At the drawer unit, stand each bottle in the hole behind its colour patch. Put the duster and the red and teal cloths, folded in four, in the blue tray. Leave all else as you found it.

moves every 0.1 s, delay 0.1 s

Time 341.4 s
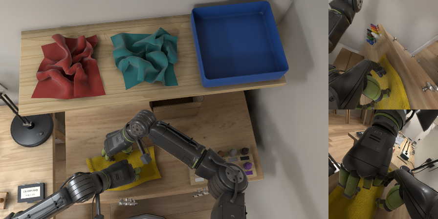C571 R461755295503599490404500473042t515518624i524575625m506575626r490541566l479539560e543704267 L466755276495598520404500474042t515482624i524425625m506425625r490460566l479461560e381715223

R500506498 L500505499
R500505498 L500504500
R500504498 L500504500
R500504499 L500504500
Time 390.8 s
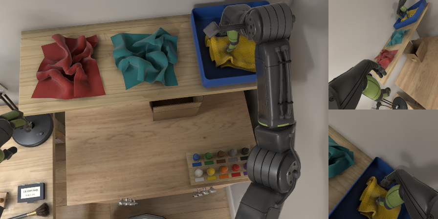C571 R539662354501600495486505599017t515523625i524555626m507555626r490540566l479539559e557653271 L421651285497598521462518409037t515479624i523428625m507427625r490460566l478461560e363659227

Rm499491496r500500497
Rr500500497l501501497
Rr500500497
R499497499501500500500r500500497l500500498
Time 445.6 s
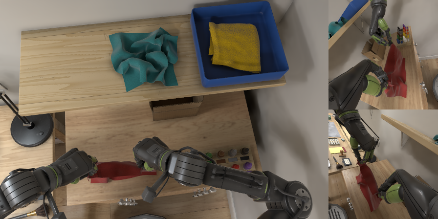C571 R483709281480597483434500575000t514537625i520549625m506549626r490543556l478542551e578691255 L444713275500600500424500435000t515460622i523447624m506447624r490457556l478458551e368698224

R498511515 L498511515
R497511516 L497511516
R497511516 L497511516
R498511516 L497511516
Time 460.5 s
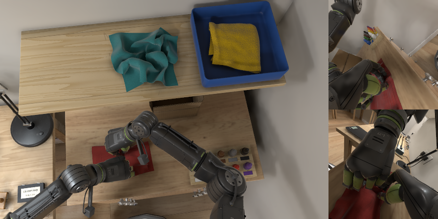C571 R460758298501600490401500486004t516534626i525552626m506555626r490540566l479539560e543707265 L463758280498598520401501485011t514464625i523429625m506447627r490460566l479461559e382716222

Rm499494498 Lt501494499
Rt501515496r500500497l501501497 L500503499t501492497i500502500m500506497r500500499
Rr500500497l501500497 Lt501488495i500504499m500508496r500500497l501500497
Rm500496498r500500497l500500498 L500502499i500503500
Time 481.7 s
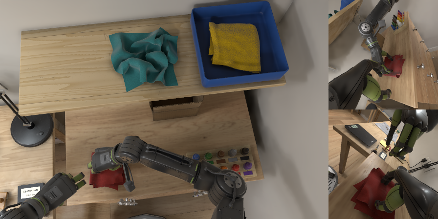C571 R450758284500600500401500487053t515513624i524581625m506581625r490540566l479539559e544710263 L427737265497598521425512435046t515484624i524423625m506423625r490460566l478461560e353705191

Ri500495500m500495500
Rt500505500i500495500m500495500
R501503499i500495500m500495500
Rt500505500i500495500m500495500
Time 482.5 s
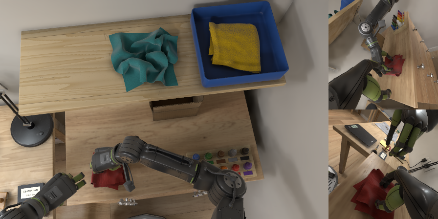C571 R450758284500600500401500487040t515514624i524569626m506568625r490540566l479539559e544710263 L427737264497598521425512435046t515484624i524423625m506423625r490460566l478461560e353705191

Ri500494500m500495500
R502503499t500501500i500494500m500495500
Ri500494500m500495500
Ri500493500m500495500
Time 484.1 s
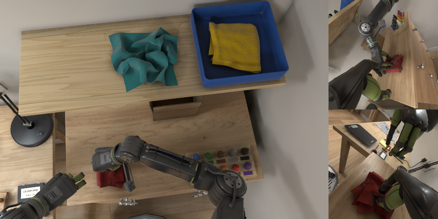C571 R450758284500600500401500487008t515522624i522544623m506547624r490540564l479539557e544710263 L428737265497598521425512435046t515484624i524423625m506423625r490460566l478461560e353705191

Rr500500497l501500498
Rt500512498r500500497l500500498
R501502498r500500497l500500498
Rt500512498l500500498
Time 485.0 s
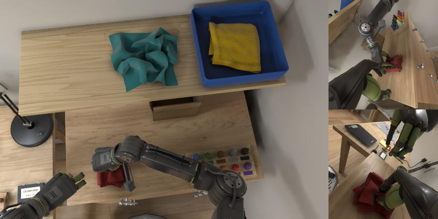C571 R450758284500600500401500487006t516524624i523545624m507546625r490541557l479541552e544710263 L428737264497598521425512435046t515484624i524423625m506423625r490460566l478461560e353705191

Rr499501499l500501499
Rr500502499
R501502498
hold
hold
R501503499
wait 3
R501502499
hold
hold
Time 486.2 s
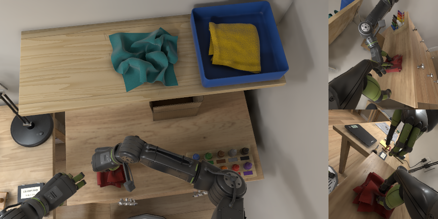C571 R450758284500600500401500487006t516525624i523545624m506546625r490543556l478542551e544710263 L427737265497598521425512435046t515484624i524423625m506423625r490460566l478461560e353705191

hold
R501503498
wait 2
R501499499t500514497i499496498
R501498499t500515497m499494497
R501496499
R501492498
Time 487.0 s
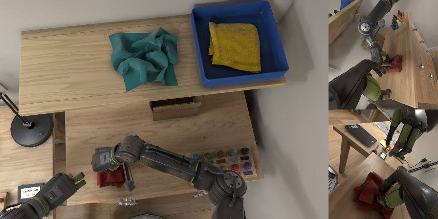C571 R450757284500600500401500487002t516527624i523544624m506545624r490543556l478542551e544710263 L427737265497598521425512435046t515484624i524423625m506423625r490460566l478461560e353705191

R501488499
R501485499t500512497
R501484499
R501484499
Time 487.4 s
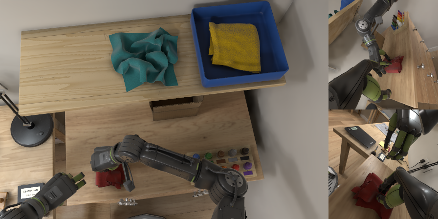C571 R450753284500600500401500487001t516528624i523545624m506545624r490543556l478542551e544709264 L427737265497598521425512435046t515484624i524423625m506423625r490460566l478461560e353705191

R501484500
R501485500
R501491499
hold
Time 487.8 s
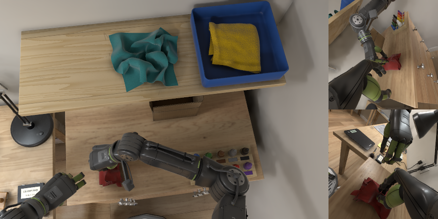C571 R450747284500600500401500487001t516528624i523545624m506544624r490543556l478542551e545706265 L427737265497598521425512435046t515484624i524423625m506423625r490460566l478461560e353705191

R501499499
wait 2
R502494499500501500500
R504488499501502500500
R506481499501504500500
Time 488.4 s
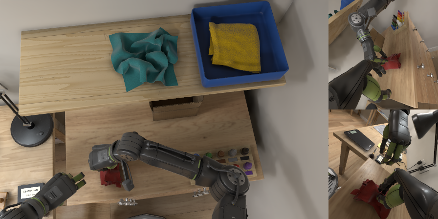C571 R451745284500600500401500488001t516528624i523545624m506544624r490543556l478542551e545706265 L427737265497598521425512435046t515484624i524423625m506423625r490460566l478461560e353705191

R509475498501505500500
R511467498501507501500
R513462498501508501500
R515459499502509500500
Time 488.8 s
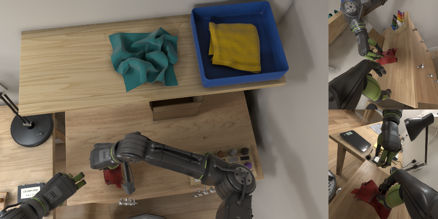C571 R454735284499600501400499495001t516528624i523545624m506544624r490543556l478542551e549702266 L427737265498598521425512435046t515484624i524423625m506423625r490460566l478461560e353705191

R517458499502509500500
R519459499502510501500
R521459499503511501500
R523461499503511501500
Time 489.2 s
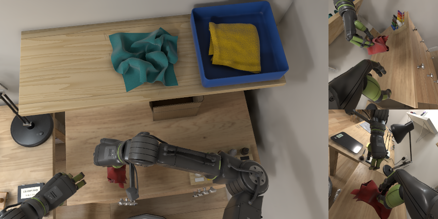C571 R461717284499600505400498509001t516528624i523545624m506545624r490543556l478542551e555694267 L427737265498598521425512435046t515484624i524423625m506423625r490460566l478461560e353705191

R525462499504511502500e519477498 L501498499
R525462500504511502500 L501494500
R526462500504511502500 L501490501501499500500
R526462500504511502500 L501484502
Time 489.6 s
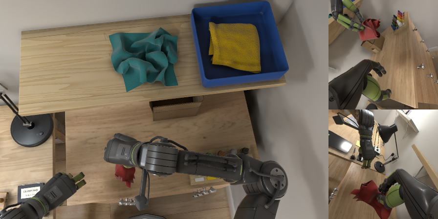C571 R471701284497599511404495526001t515528624i523545624m506545624r490543556l478542551e564686267 L428736265497598521425512435046t515484624i524423625m506423625r490460566l478461560e353705192

R525463500504511501500 L502478503500499500500
R525462500504511501500 L502471504500498500500
R525463501503511502500 L502467505500498499500
R526463502504512503500 L502464506500498499500
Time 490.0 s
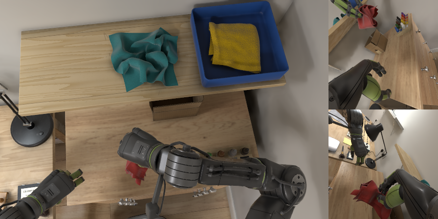C571 R482685285497598518409490541001t515528624i523545624m506545624r490543556l478542551e571677264 L428728266497598521426512433046t515484624i524423625m506423625r490460566l478461560e354703196

R526463503504512503500 L503462506500498500500
R526463504504511503500 L503462506500498500500
R526464505504511503500 L503463506500498499500
R526463505504512504500 L503462506500497499500
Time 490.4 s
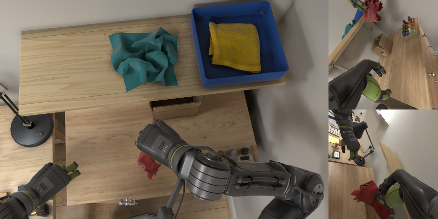C571 R493669287496597524419483556001t515528624i523545624m506545624r490543556l478542551e577670261 L429712270497598521429513431046t515484624i524423625m506423625r490460566l478461560e355698205

R526463505504512504500 L503462505501497499500
R526463506504512504500 L504462505502496499500
R526464506504511504500 L505462505502496499500
R526466508504511504500 L505462505501496499500
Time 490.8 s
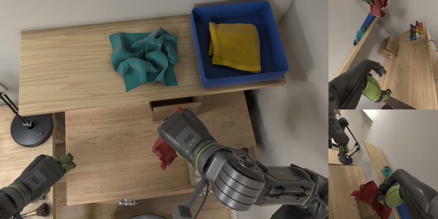C571 R505653290495595530431475568001t515528624i523545624m506545625r490543556l478542551e581663257 L430696273497597522432515428046t515484624i524423625m506423625r490460566l478461560e357691215

R526467510504512504500 L505462505501495499500
R526472514503512504500 L505463504502495499500
R526477518502511503500 L505463504502496499500
R526482523500511503500 L505463505502496499500
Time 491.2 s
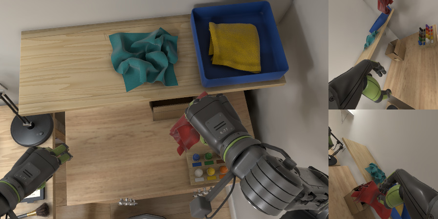C571 R516639296494593536446467577001t515528624i523545624m506545625r490543556l478542551e583659255 L433680275497597524438517424046t515484624i524423625m506423625r490460566l478461560e361682224

R526485527499510503500 L505464506502495499500
R526489531499510504500 L507467507502495499500
R526490533499511504500 L510469509502496499500
R525492534499511503500 L513474513500495499500
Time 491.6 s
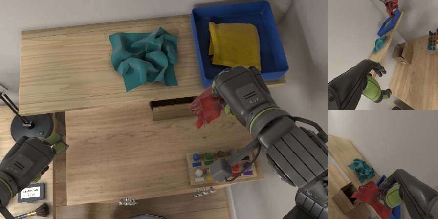C571 R528633308495593535460466585001t515528624i523545624m506545625r490543556l478542551e582657255 L435665279497596527443520420046t515484624i524423625m506423625r490460566l478461560e367671231

R524493534500510503500e496495503 L515477516499494499500
R521496535499510503500e494494504 L517482519498494498500
R519498537498510503500 L519485521498494498500
R514500539496508502500 L521488523497493498500
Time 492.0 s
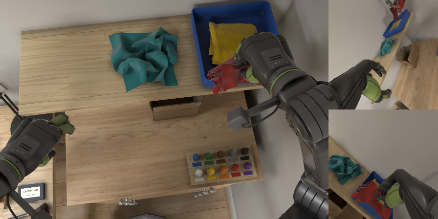C571 R539631323495594533475467591001t515528624i523545624m506545625r490543556l478542551e580655256 L442655286496597525450520415046t515484624i524423625m506423625r490460566l478461560e376662239

R510501540494507501500 L523490525497493498500
R507504542493507500500 L524492526497493498500
R506506542493507500500 L523492526498493498500e527481509
R504509536494506500500 L522492524498494498500e523478505
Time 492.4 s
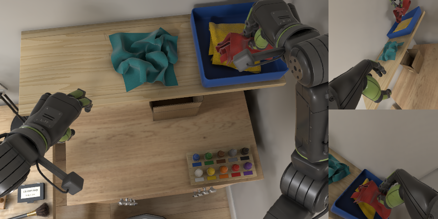C571 R545633341496597524487475596001t515528624i523545624m506545625r490543556l478542551e571650263 L453651298496598519460516410046t515484624i524423625m506423625r490460566l478461560e389655245

R502512528494505500500 L521492521498494497500e525481505
R501517517495504499500 L518493517499495498500
R499518506497503499500 L513494514499496499500
R499515501 L509496509
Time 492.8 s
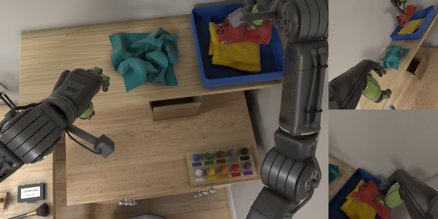C571 R547639354498599514494486599001t515528624i523545624m506545625r490543556l478542551e560644267 L462648308497599515469513406046t515484624i524423625m506423625r490460566l478461560e400647248

R499509499499500500500 L506497505500499499500
R498504498499500500500
hold
hold
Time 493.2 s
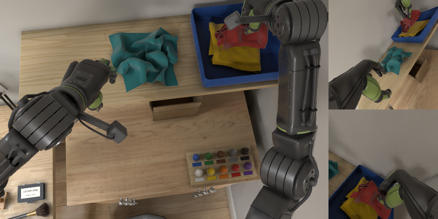C571 R547644355498599512496488599001t515528624i523545624m506545625r490543556l478542551e561647267 L465647311498599514471513405046t515484624i524423625m506423625r490460566l478461560e404645248

hold
hold
hold
R498499498 L499499498
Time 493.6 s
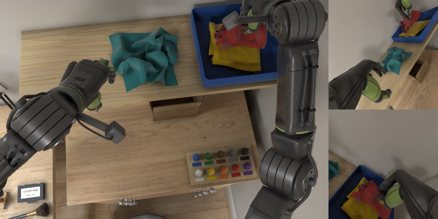C571 R547644355498599512496488599001t515528624i523545624m506545625r490543556l478542551e561647267 L465647311498599514471513405046t515484624i524423625m506423625r490460566l478461560e404645248

R497499497 L498499498
hold
hold
hold
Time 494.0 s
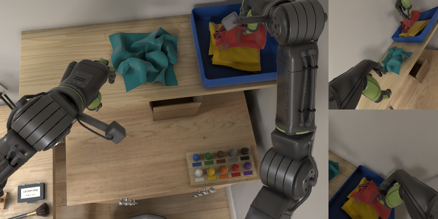C571 R546644355498599512496488599001t515528624i523545624m506545625r490543556l478542551e561647267 L464647311498599514471513405046t515484624i524423625m506423625r490460566l478461560e404645248

hold
R499497499501500500500
R499496501502500500500
R498496503503500500500
R498495504505500500500
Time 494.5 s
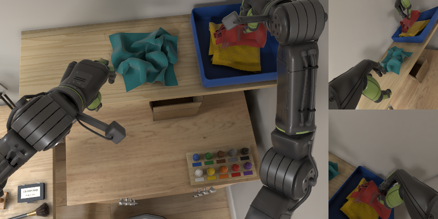C571 R546644356498599514496486599001t515528624i523545624m506545625r490543556l478542551e561647268 L465647311498599514471513405046t515484624i524423625m506423625r490460566l478461560e404645248

R499494506506500501500
R499493508507500501500
R498495511508500501500
R497499513509500501500
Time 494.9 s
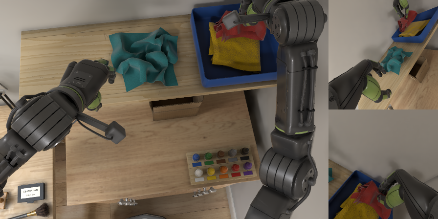C571 R546642360497597523496477597001t515528624i523545624m506545625r490543556l478542551e561648268 L465647311498599514471513405046t515484624i524423625m506423625r490460566l478461560e404645248

R498501515509500501500
R498502513507500501500
R498506506503500500500
R499509499498500499500
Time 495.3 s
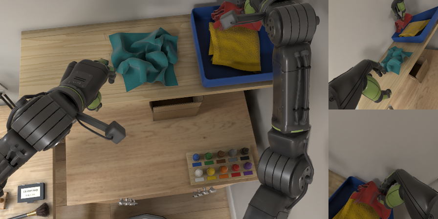C571 R545643367495594533496467594001t515528624i523545624m506545625r490543556l478542551e561651268 L465647311498599514471513405046t515484624i524423625m506423625r490460566l478461560e404645248

R500508494494500499500
R499504491493500499500
R498502490492500499500
R499502490492500499500
